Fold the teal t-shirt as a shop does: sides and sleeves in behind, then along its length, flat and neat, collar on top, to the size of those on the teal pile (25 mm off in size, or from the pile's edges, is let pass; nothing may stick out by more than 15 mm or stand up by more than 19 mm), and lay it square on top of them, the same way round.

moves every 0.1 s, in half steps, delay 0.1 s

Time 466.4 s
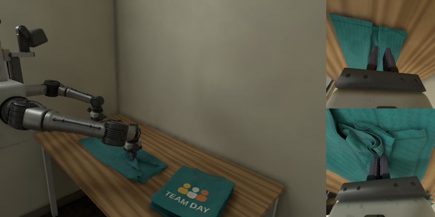C517 R461669542502600502584497555010e453594465 L390650619500600500573500569016e311583623

R504500502e500502502
R502500502500500500512
R504500502
hold
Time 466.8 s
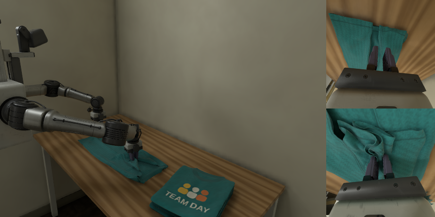C517 R461669542502600502583497555025e453594465 L389650619500600500573500569016e311583623

R502494500
R500486498500498500500
R502472498498494500500
R502458496498490502500
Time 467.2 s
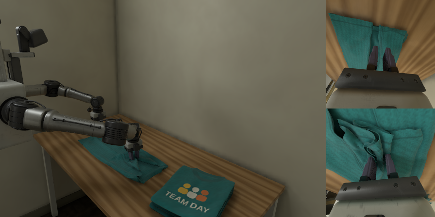C517 R462666542502600501582497557026e453593465 L389650619500600500573500569016e311583623

R502448496500490502500
R504442492500490502500
R505440488498488502500
R507440486498488500500
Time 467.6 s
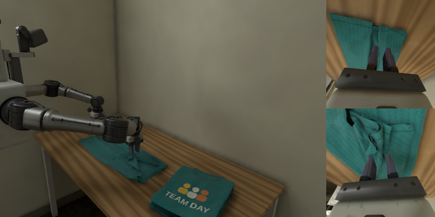C517 R462653540501600501577499564026e454588461 L390650619500600500573500569016e311583623

R509444486500490500500
R507448486500492502500
R505464486498494502500e501476486
R504478492498496500500e500484492
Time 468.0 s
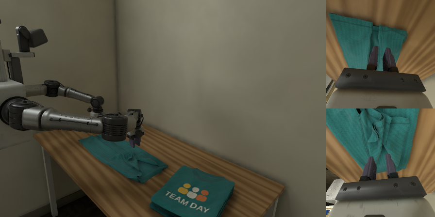C517 R464644538500600500574500568026e454584458 L390650619500600500573500569016e311583623

R502490498500498500500
hold
R500500500
hold
R500500500500500500496
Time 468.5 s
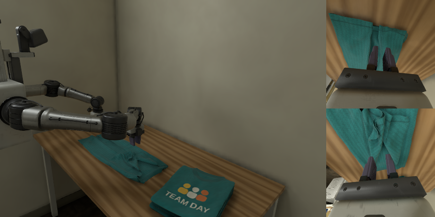C517 R464643537500600501573500568026e454583457 L390650619500600500573500569016e311583623

R500504498
R500508496500498500500
R502514494502496502500
R502520492504496504496
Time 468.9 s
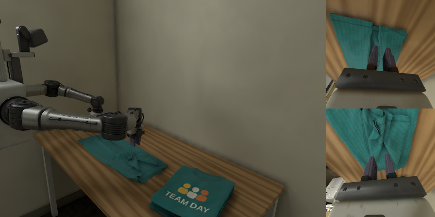C517 R464644537499600501572500570022e454584457 L390650619500600500573500569016e311583623

R503530490504494504500
R503538488504492504496
R503542486506492506500
R503544484506492506500
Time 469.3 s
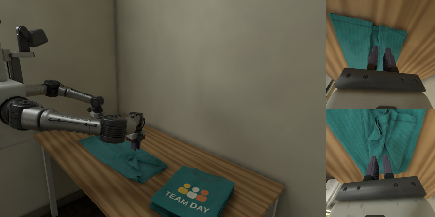C517 R465652534496600504568500573014e453587454 L390650619500600500573500569016e311583623

R503546484506492506500
R503546484506492506500
R499542490506492506500
R492538498506492504497
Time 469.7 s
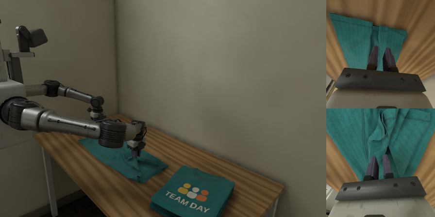C517 R465661531490599508564500577014e453591452 L390650619500600500573500569016e311583623

R481530511
R471524521e501506518
R465520526
R465516528
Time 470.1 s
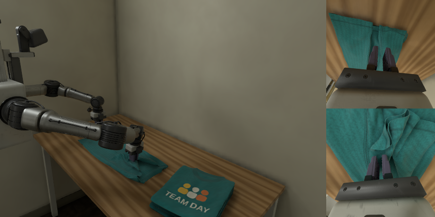C517 R460667535490599509562499578011e453593455 L390650619500600500573500569016e311583623

R465514528
R463510528
R461506528
R461506528
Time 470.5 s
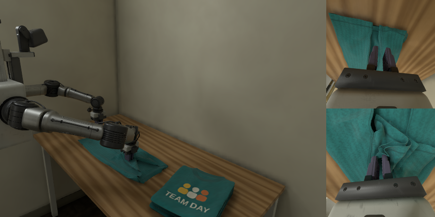C517 R452669541490599509562499578011e453595460 L390650619500600500573500569016e311583623

R460504530
R462504530
R460502530500500502500e500500532
R461502528
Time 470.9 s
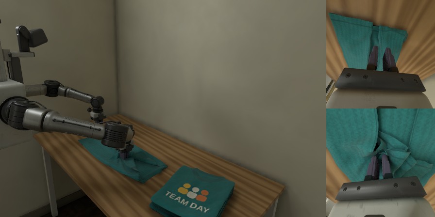C517 R443670548489599509562500578011e453596466 L390650619500600500573500569016e311583623

R461498528
R461498526
R465492524
R471484519
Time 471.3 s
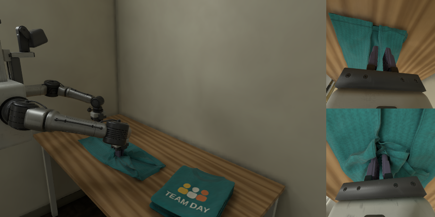C517 R436669552489599509563500578011e452597472 L389650619500600500573500569016e311583623

R488472507498500498500
R504464498496500496500
R514458491496500494500
R519456489496500494500
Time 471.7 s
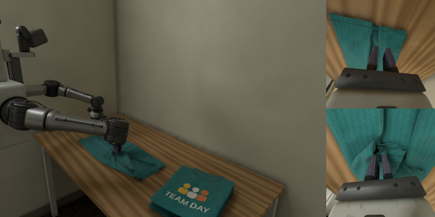C517 R436661552492599507563499578011e453594472 L390650619500600500573500569016e311583623

R521458487496500496500
R521462485496502496500
R527468481496504496500
R531472480496506498500
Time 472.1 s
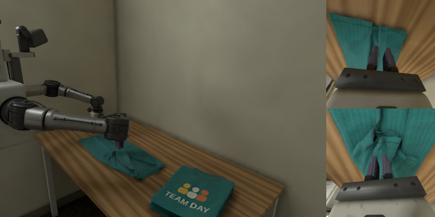C517 R441653549496600504564500577011e454590468 L390650619500600500573500569016e311583623

R533476476496506498500
R533476476498506498500
R533476476498506498500e501482474
R535476476498506498500e501482476
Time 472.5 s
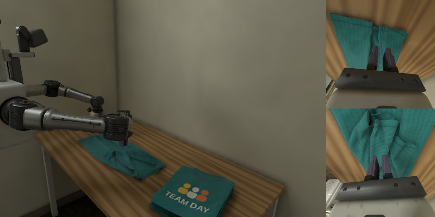C517 R448648544497600503567500574011e454587463 L389650619500600500573500569016e311583623

R535476478498506498500e501482478
R535476476498508498500
R531476478498506498500
R529480477498506498500
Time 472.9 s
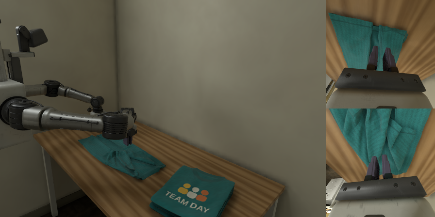C517 R454644539498600502570500571011e454583458 L390650619500600500573500569016e311583623

R525482483498504498500
R521486487498504498500
R514492491
R508496494
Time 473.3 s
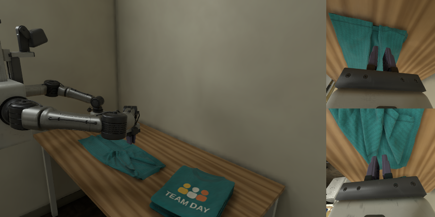C517 R459641536500600501572500569011e454582455 L390650619500600500573500569016e311583623

hold
R500498500
hold
hold
R504500494
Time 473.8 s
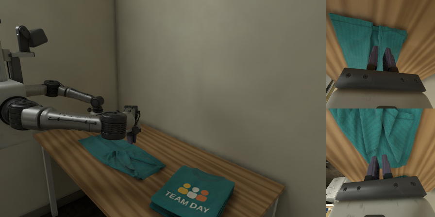C517 R459640536500600501572500569011e454582455 L390650619500600500573500569016e311583623

R511500485
R520500471
R528500459
R539498448
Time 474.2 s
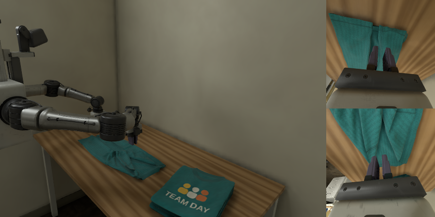C517 R464640529500600501572500569011e453582450 L390650619500600500573500569016e311583623

R545498440
R545498438
R545498438
R547498438
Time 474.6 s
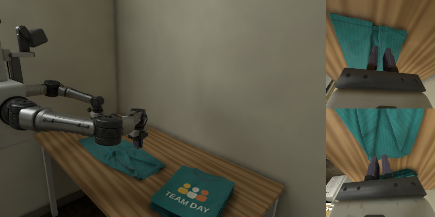C517 R472640518499600501572500569011e451582440 L390650619500600500573500569016e311583623

R547498438
R541498444
R535498452498502498500
R524498467
